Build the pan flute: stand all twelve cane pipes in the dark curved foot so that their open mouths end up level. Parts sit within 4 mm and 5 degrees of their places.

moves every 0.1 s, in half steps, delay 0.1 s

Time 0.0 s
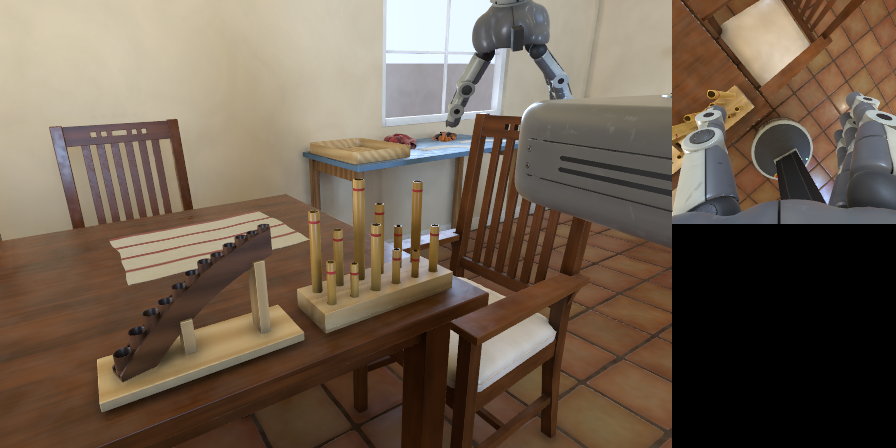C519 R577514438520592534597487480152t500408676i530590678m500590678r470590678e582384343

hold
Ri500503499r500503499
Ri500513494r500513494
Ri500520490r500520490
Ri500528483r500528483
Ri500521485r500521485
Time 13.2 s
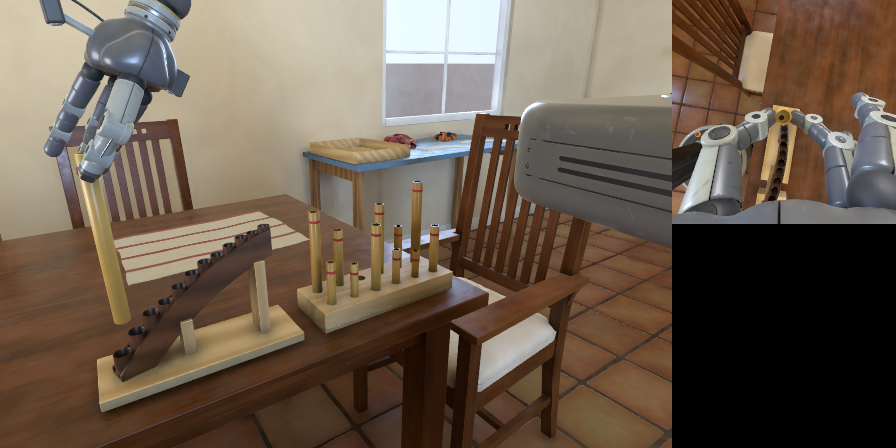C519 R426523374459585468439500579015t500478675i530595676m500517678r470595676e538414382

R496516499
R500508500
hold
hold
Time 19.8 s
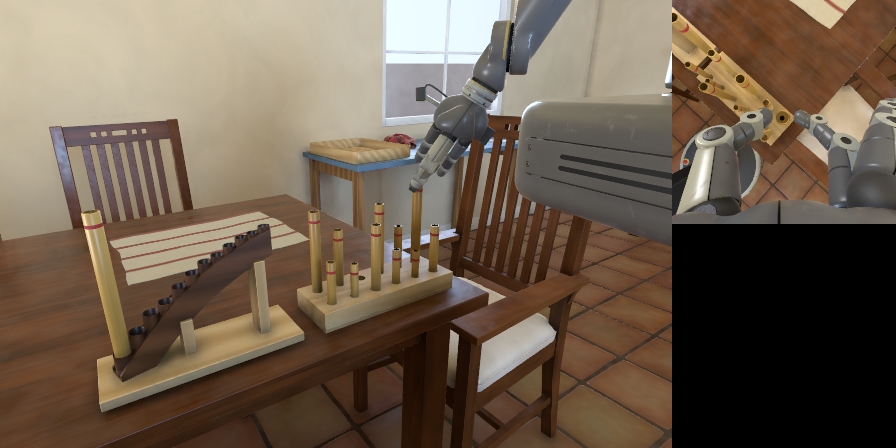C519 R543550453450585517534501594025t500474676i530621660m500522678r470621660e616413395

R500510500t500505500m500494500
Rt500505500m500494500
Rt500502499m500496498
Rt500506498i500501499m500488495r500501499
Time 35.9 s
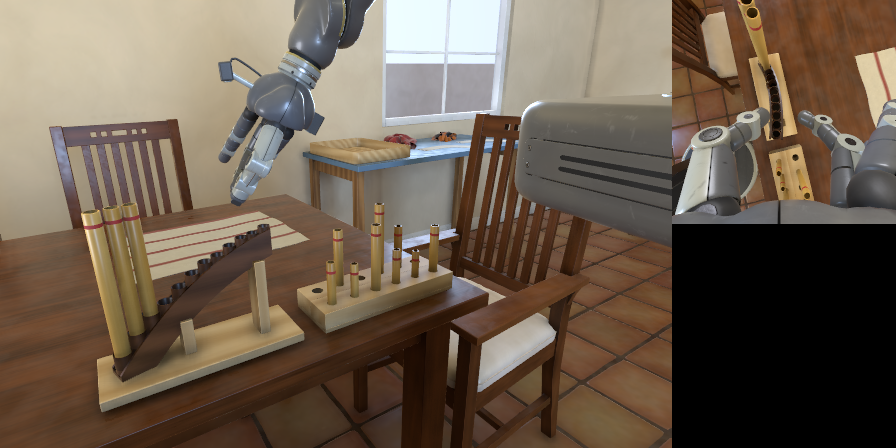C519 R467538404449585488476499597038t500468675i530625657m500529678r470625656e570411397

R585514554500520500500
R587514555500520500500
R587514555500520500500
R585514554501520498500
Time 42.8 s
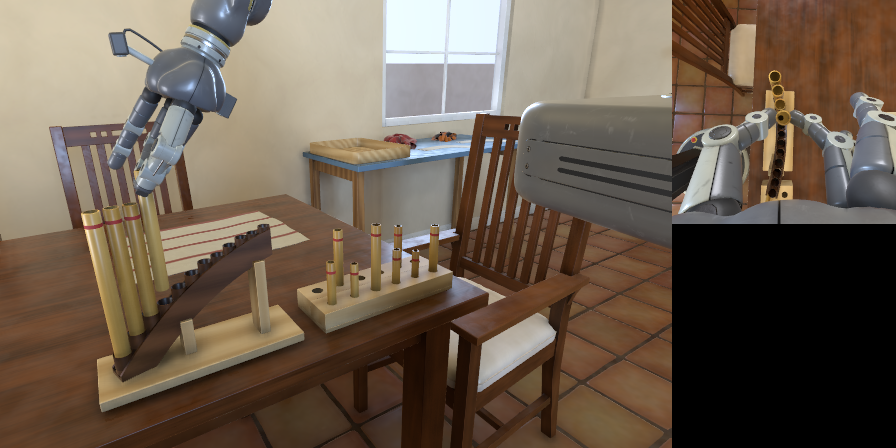C519 R437530385454585474450500587013t500479675i530595676m500516678r470595676e552419398

R502528501
R502528501
R502526501
R502524501
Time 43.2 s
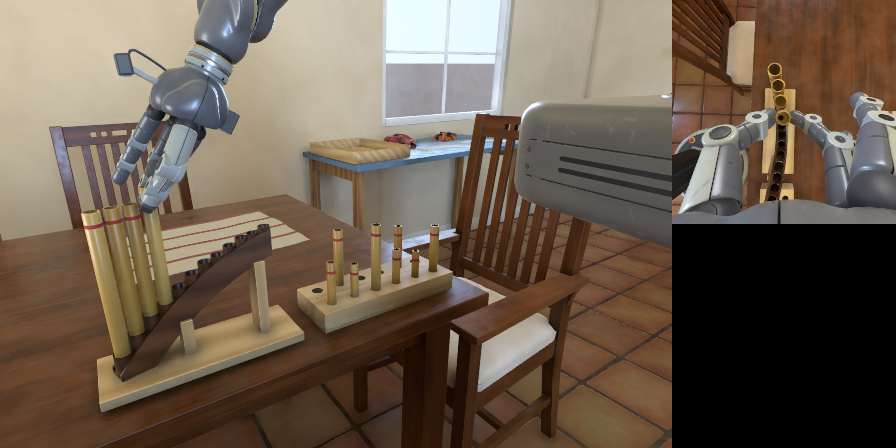C519 R437536385454585474450500587013t500479675i530595676m500516678r470595676e551422399

R502518501
R500512500
hold
hold
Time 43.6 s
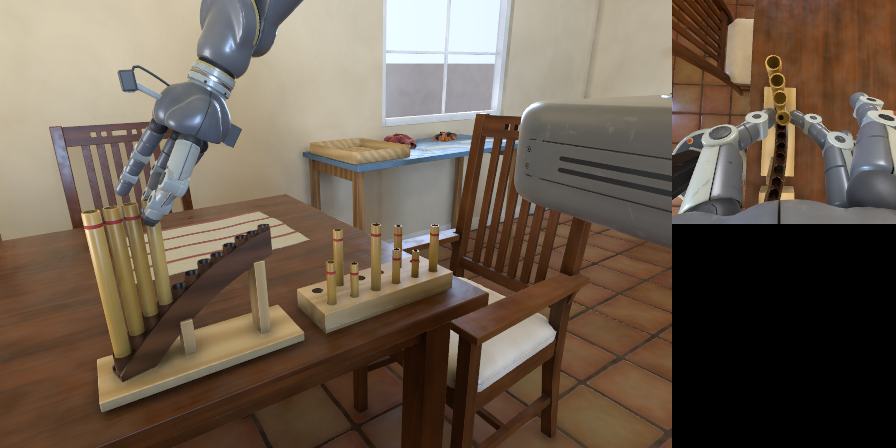C519 R437540386454585474450500587013t500479675i530595676m500516678r470595676e549424401

hold
R500500500500502500500t500507498m500488496
R500500500500504500500t500499500m500499500
R501498498500504500500t500498500m500501500
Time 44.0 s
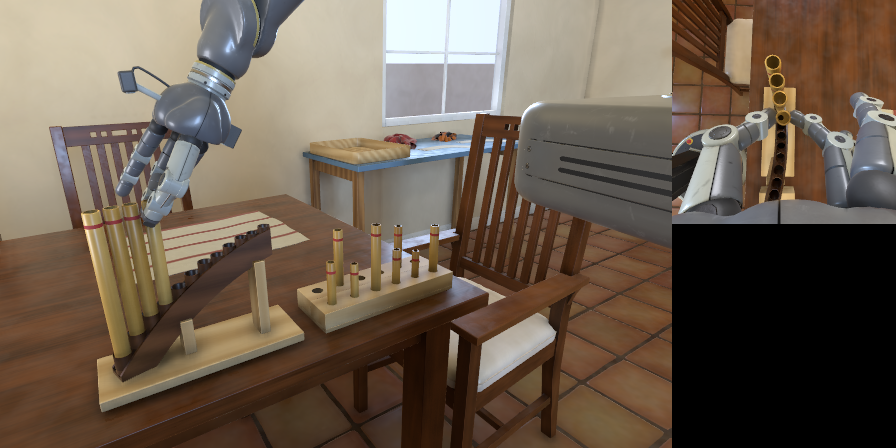C519 R437540386454585475451499587014t500479676i530595676m500516678r470595676e549424400

R501494498500504500500t500497500m500502500
R500480500t500497500m500503500
R504468501500502500500t500492500i500509496m500510500r500508496
R523472510500506500500t500492500i500517491m500511500r500519490
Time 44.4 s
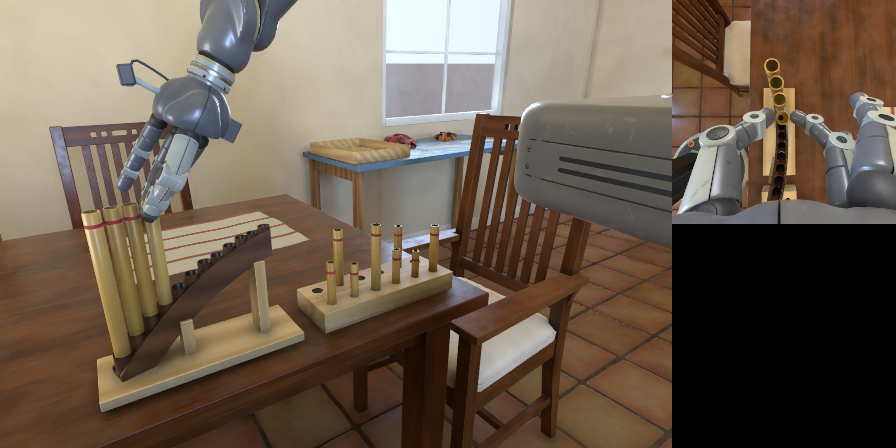C519 R438536386453585476454499589023t500474676i530597676m500521678r470596676e551421398

R545484520501510498500t500494500i500519489r500520488
R571500533500512500500i500515490r500516489
R589514539498514499500i500512491r500511491e570484514
R598520544498514499500i500510492r500509493
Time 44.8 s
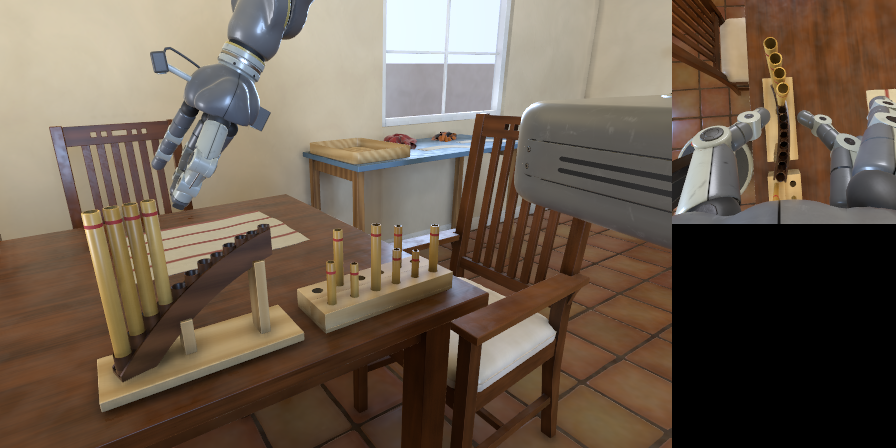C519 R449535391452585480461499592037t500469676i530615665m500529678r470616664e558416397

R597524545500514500500i500507494r500506495
R595526541500516500500i500504496r500503497
R595524541498516499500
R596524542498514499500i500503497r500501499
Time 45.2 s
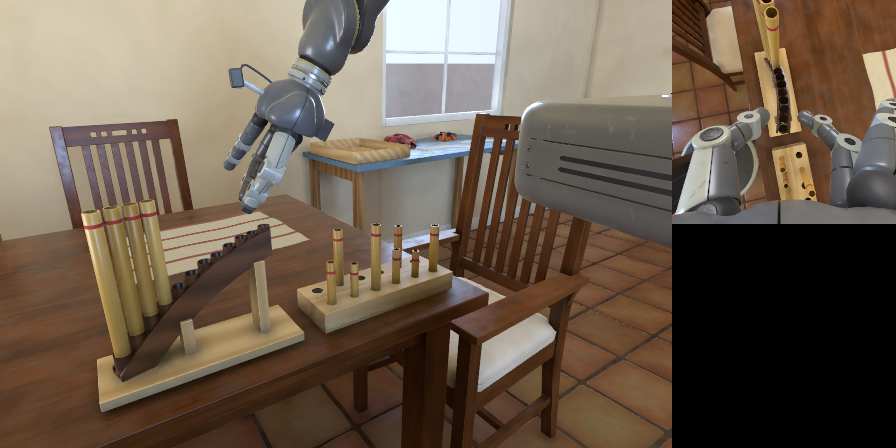C519 R474541402449585487474500597037t500468676i530621660m500529678r470624658e578413400

R598524544500514497500
R596524542500516497500
R596522542500516500500i500505496
R596520542500514500500
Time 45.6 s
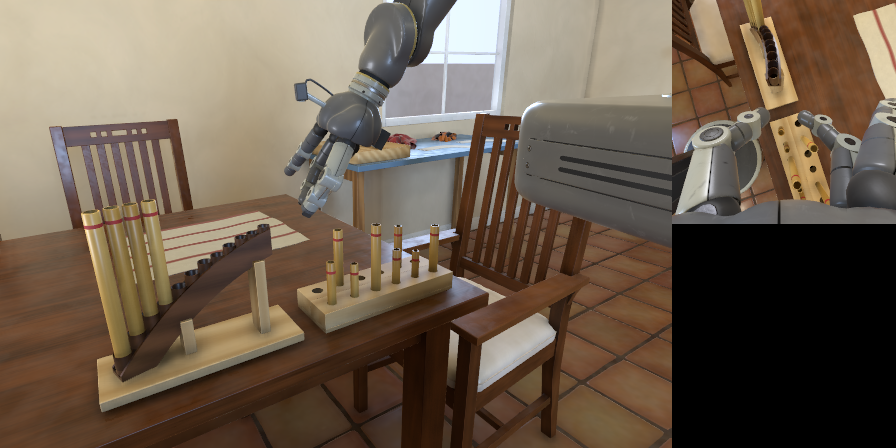C519 R495546412448585493485500599037t500468676i530622659m500529678r470624657e595413401

R594520543500512500500i500503497
R583520537498510499500i500500499
R569518529500510497500
R551516522
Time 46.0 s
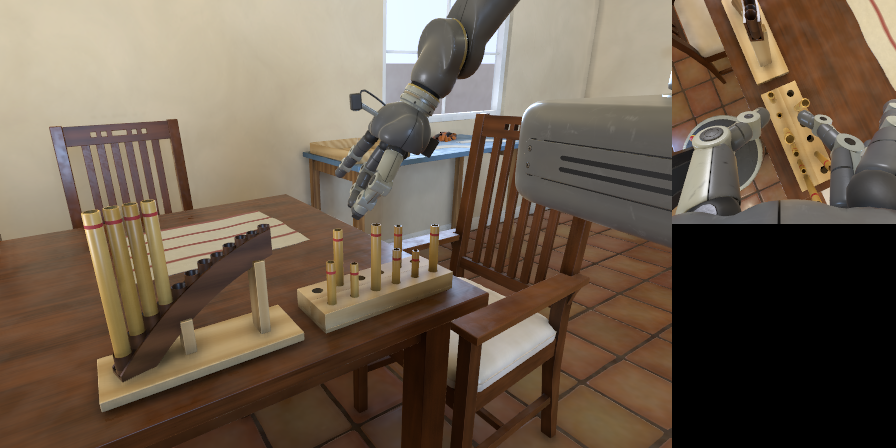C519 R514551420448585497494500600037t500468676i530624657m500529678r470624657e609416400

R535514517500504500500i500501500
R521514512500502500500i500500501
R512512507i500500501
R503508502
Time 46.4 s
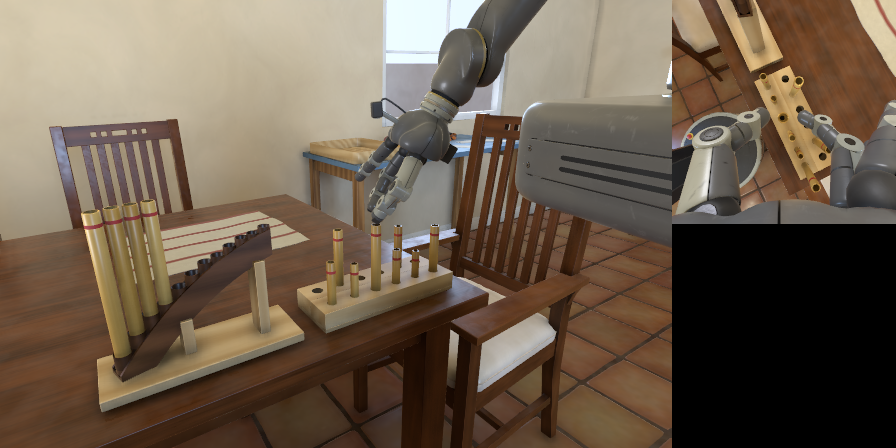C519 R519553423448585498496500600037t500468676i530625656m500529678r470624657e613418400

hold
Ri500501499
hold
R500502500t500505500m500495500
R498514499m500494500
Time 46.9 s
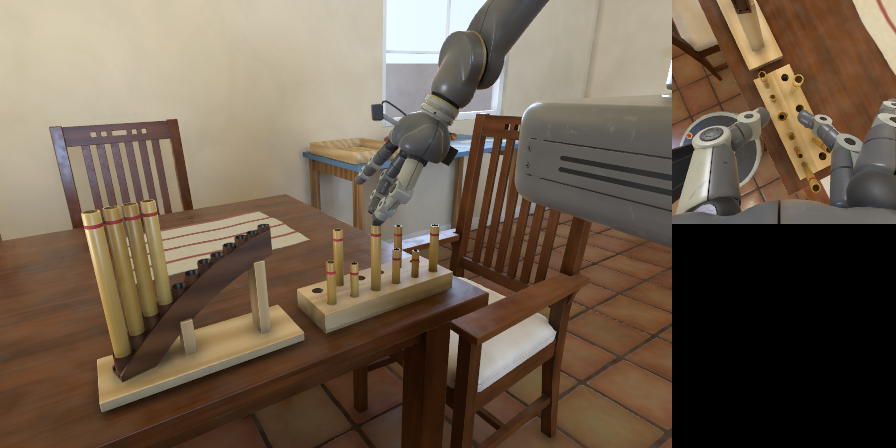C519 R520554423448585498496500600036t500469676i530623658m500528678r470624657e613419401

R498526499t500505500m500494500
R497534500t500505500m500494500
R498536499t500505500m500494500
R500528500t500505500m500494500
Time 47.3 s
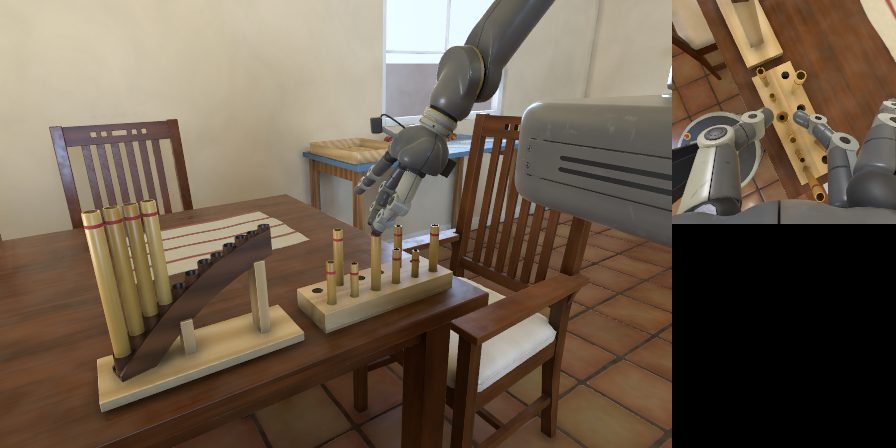C519 R519561423448585498495500600022t500475676i530623658m500521679r470624657e611423405

R500520500t500505500m500494500
R500510500t500505500m500494500
R502504501t500501500m500497499
Rt500505498i500499500m500490496r500497503
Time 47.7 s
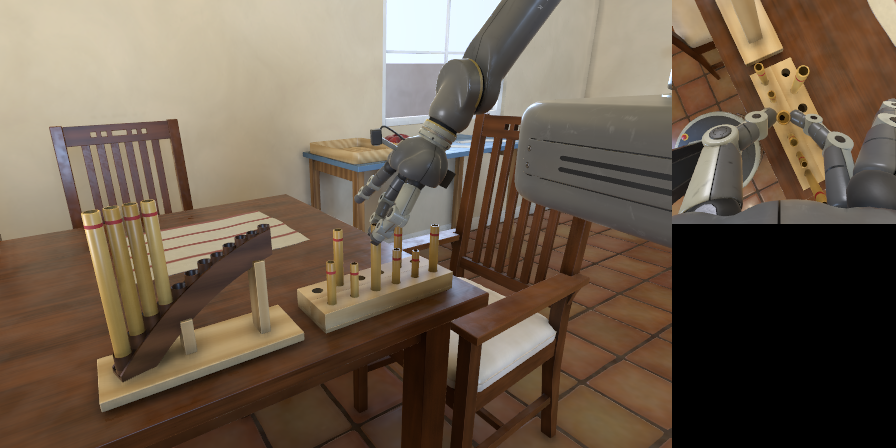C519 R519564423448585498495500600015t500479676i530623658m500517679r470624657e611425407

Rt500511495i500496503m500482491r500493506
Rt500514494i500493506m500478490r500493506
Ri500493505r500492506
R500496500t500514495i500495504r500492506
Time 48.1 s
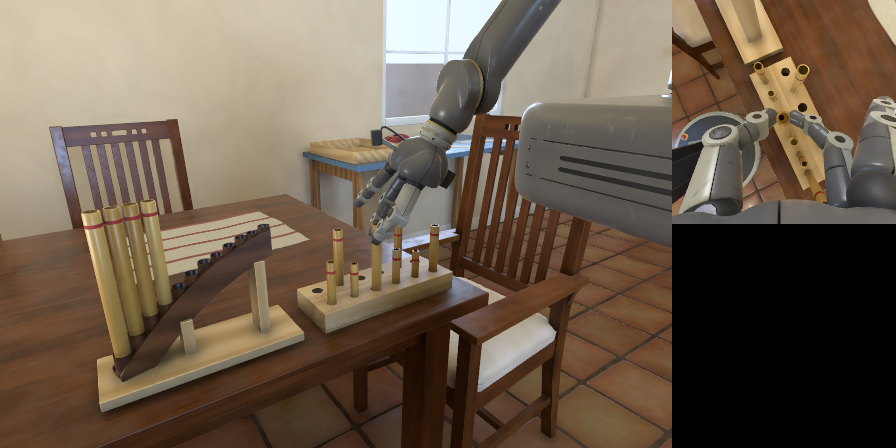C519 R519564423448585498496500600012t500480675i530615665m500516678r470618662e611425407

R500478500i500495503r500492506
R498454499i500494504r500492505
R498428499500498500500r500492505
R496408499500494500500i500494503r500492505e526452447
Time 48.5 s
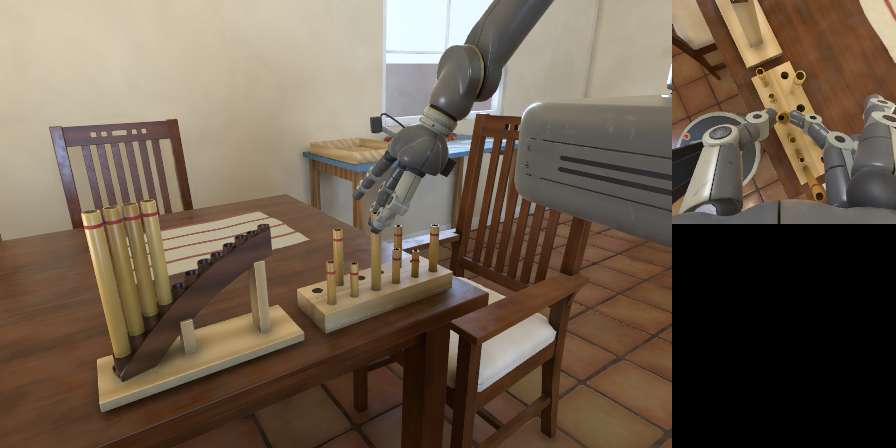C519 R519557423448586498495500600012t500480675i530608670m500516678r470608669e612421404

R483400499500492500500r500492505e521456448
R468402495500490500500i500496502r500493504
R450410489499488502500i500494503r500496502
R438418482499488502500
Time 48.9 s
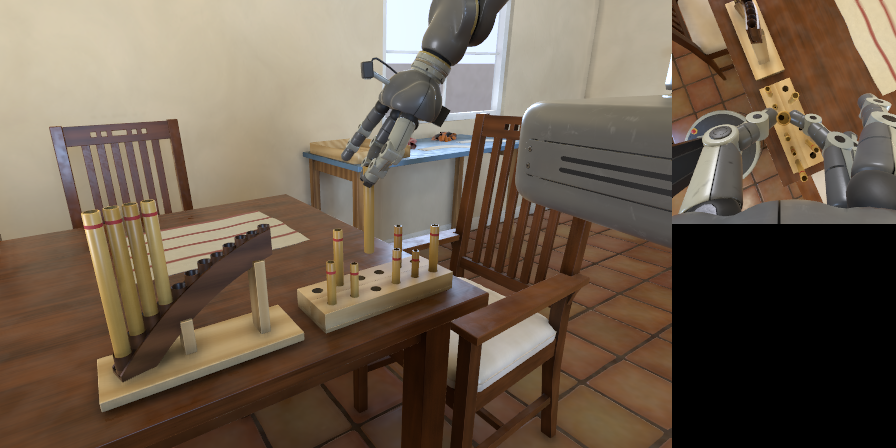C519 R512533422449586495488499599012t500480675i530602673m500516678r470599675e614409390

R430428476499488502500
R423436468500486500500i500496501r500498500
R417444463500486500500
R414452461499488502500i500497501r500497501
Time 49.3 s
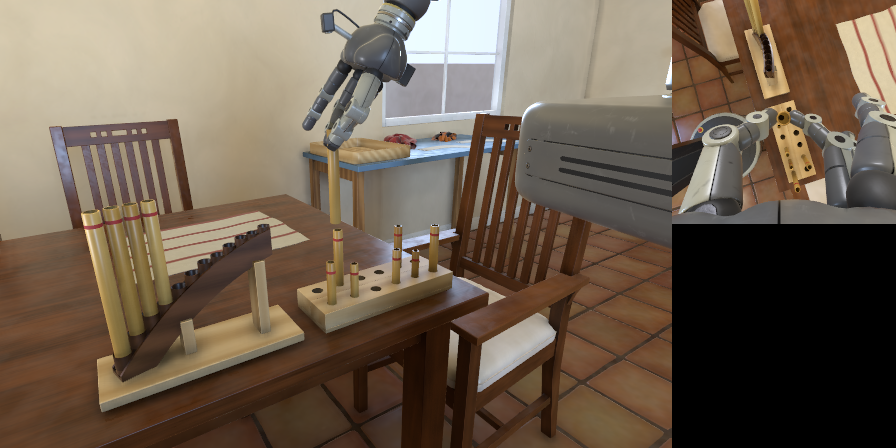C519 R496518415450586490478499598012t500480675i530595676m500516678r470597675e604403387

R412460459499488502500
R412468459500486500500e446502514
R409480457500486500500
R406492457499488502500
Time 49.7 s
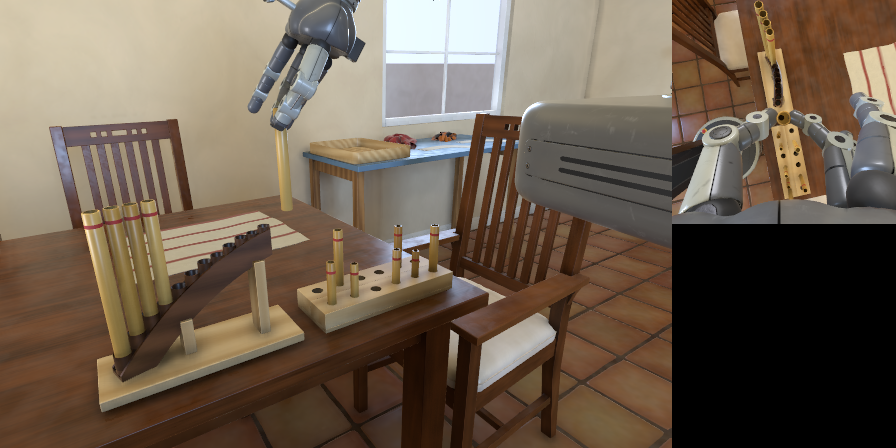C519 R479512406451586485470500595012t500480675i530594676m500516678r470595676e595403388

R406506457499488502500
R409520457500488503500
R415532456502488501500
R422542460502490501500
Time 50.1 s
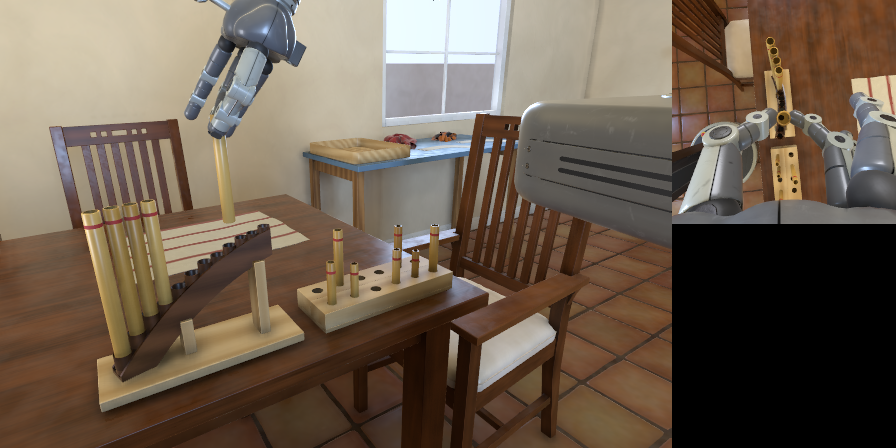C519 R458514397453586480460500592012t500480675i530594676m500516678r470595676e578407393

R435546467502492501500
R451544475502494501500
R470536484
R483530489
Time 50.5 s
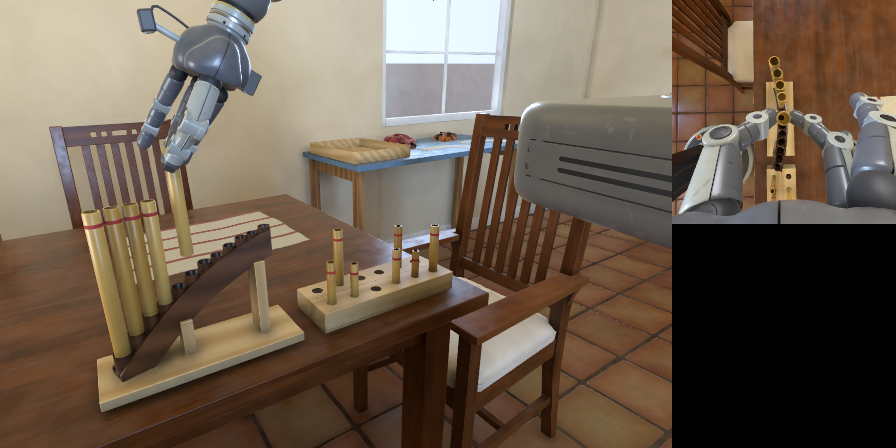C519 R444525389454586477455500589012t500480675i530594676m500516678r470595676e560415397

R492522494
R495516496
hold
hold
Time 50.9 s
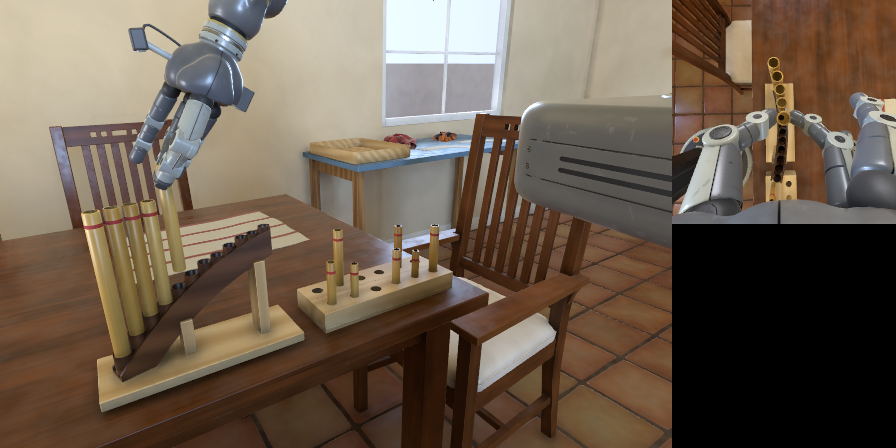C519 R442529388454586478455499589012t500480675i530594676m500516678r470595676e558416398

hold
hold
R496504499
R491508498
R494510498
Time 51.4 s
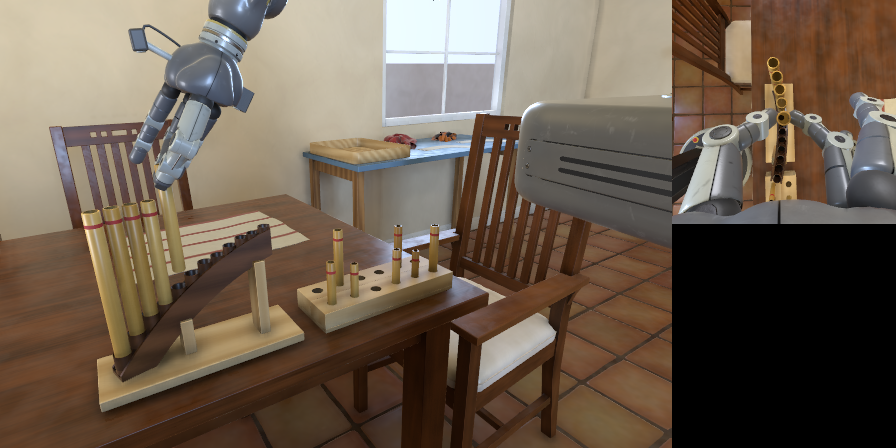C519 R442529388454586478455499589012t500480675i530594676m500516678r470595676e557417398

R498510499
R502516501
R503524502
R502528501e496516512
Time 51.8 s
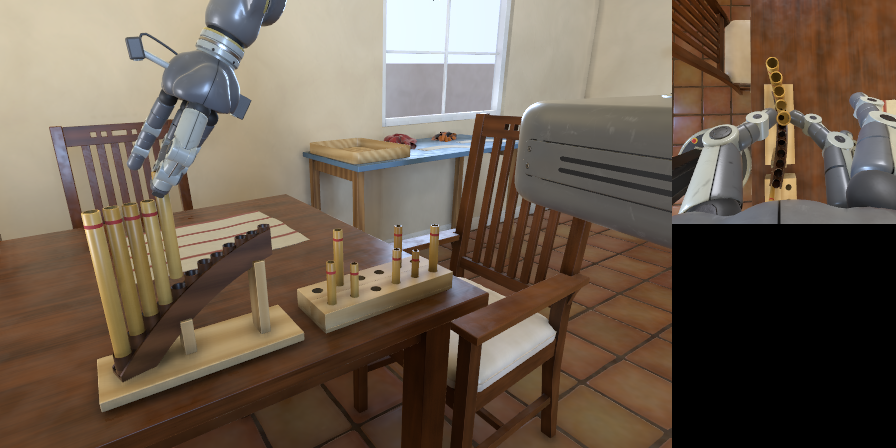C519 R441532388454586478455499589012t500480675i530594676m500516678r470595676e556418398

R501526498e494516511
R503524500e492512507
R500524500e492510507
R500518500e494508505
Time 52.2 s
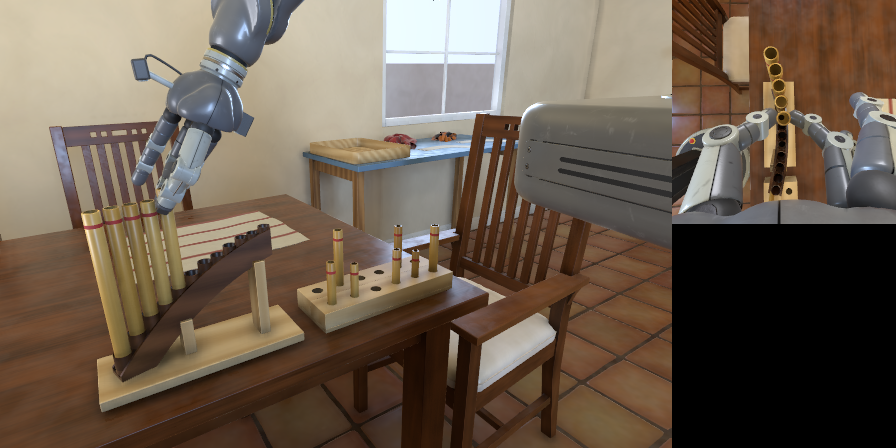C519 R442538388454586478455499589012t500480675i530594676m500516678r470595676e554421400

R502510501e496504502
Re499502502
R500500500
hold
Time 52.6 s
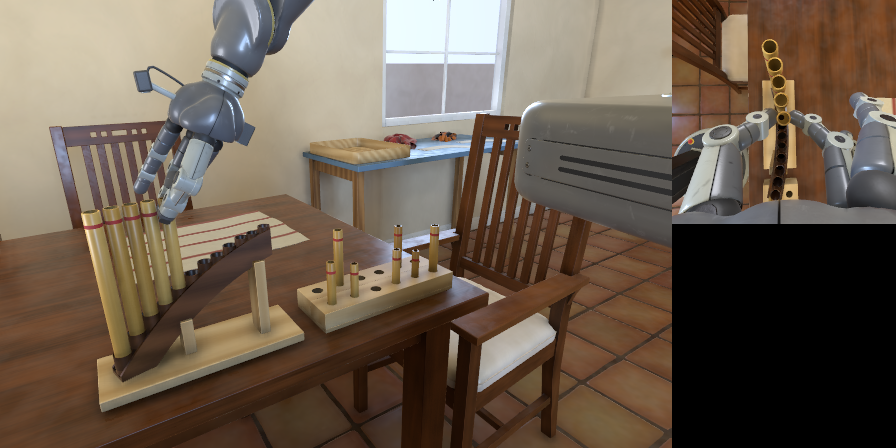C519 R442540388454586478455499589012t500480675i530594676m500516678r470595676e553423401

hold
R501500498500502500500t500510496m500483493
R501500498500504500500t500504499m500494498
R500498500500504500500t500499500m500501500
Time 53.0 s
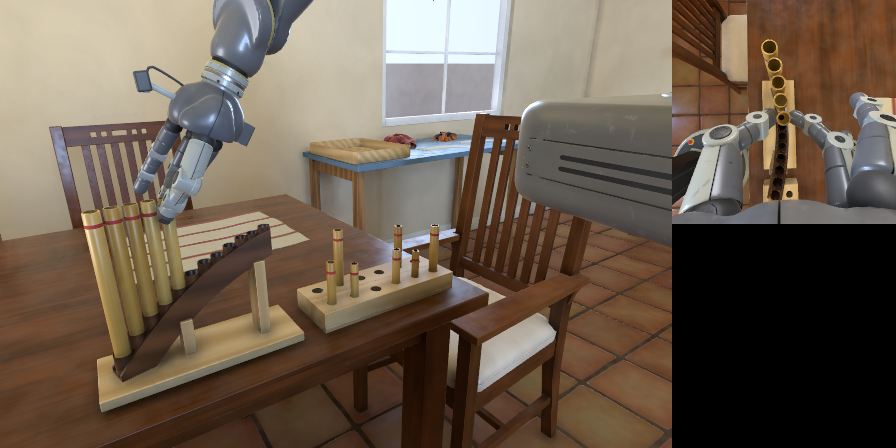C519 R442540388454586478456499590012t500480675i530594676m500516678r470595676e553422401

R500494500500504500500t500498500m500502500
R500480500500504500500t500497500m500503500
R503466502t500496500m500503500
R521470512500506500500t500490500i500514493m500511500r500514492
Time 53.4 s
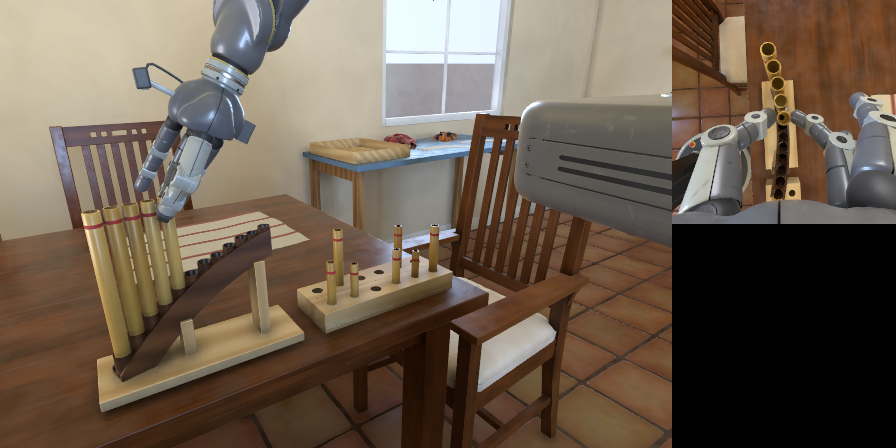C519 R441537388453586479459499591018t500477676i530594676m500519678r470595676e554419399

R541484522500510500500t500492500i500517491r500517491
R564502535499514502500i500517490m500507500r500517490
R580516547499516502500i500516489r500515490
R587526555497516500500i500513490r500513490
